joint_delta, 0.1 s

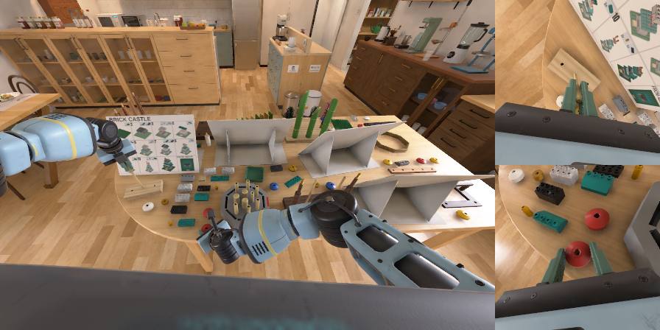R joints 74 -6 -121 79 8 -45 -88, 388 181 19, 51 52 -68, 71 -71 -1, 42. L joints 102 47 -120 52 101 -61 -130, 574 535 165, 12 14 -98, 72 -70 -1, 7. Torso joints 505. Base. Head 3 45. Camera 112 4 672, 70 4 -71, 5 -100 0

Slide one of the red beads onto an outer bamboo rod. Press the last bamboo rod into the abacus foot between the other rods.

R514506504523511489497490 L514506501512495488505493 B500500500 E500499
